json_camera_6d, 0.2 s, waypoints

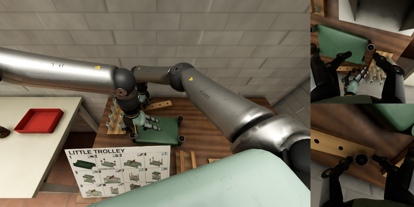R -81 17 875, 0 61 79, -80 47 -37, 48, tips 0 -34 145, 23 103 129, 0 32 147, -23 102 129. L -84 125 577, 2 61 79, -99 14 -8, 52, tips 0 36 145, 23 -103 129, 0 -34 146, -23 -101 131. Base. Camera 752, 0 -61 -79
{"right": {"position": [-0.081, 0.017, 0.875], "rotation": [0.600, 0.632, -0.491, -0.800, 0.473, -0.369], "gripper": 0.048, "thumb": [0.000, -0.034, 0.145], "index": [0.023, 0.103, 0.129], "middle": [0.000, 0.032, 0.147], "ring": [-0.023, 0.102, 0.129]}, "left": {"position": [-0.084, 0.125, 0.577], "rotation": [0.161, 0.781, -0.603, -0.987, 0.138, -0.084], "gripper": 0.052, "thumb": [0.000, 0.036, 0.145], "index": [0.023, -0.103, 0.129], "middle": [0.000, -0.034, 0.146], "ring": [-0.023, -0.101, 0.131]}, "base": [0.000, 0.000, 0.000]}

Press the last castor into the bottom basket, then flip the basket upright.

{"right": {"position": [-0.080, 0.017, 0.875], "rotation": [0.603, 0.632, -0.487, -0.798, 0.471, -0.377], "gripper": 0.039, "thumb": [0.000, -0.029, 0.145], "index": [0.023, 0.103, 0.129], "middle": [0.000, 0.028, 0.147], "ring": [-0.023, 0.103, 0.129]}, "left": {"position": [-0.084, 0.125, 0.577], "rotation": [0.154, 0.779, -0.607, -0.988, 0.133, -0.081], "gripper": 0.053, "thumb": [0.000, 0.036, 0.145], "index": [0.023, -0.103, 0.129], "middle": [0.000, -0.034, 0.146], "ring": [-0.023, -0.103, 0.129]}, "base": [0.000, 0.000, 0.000]}
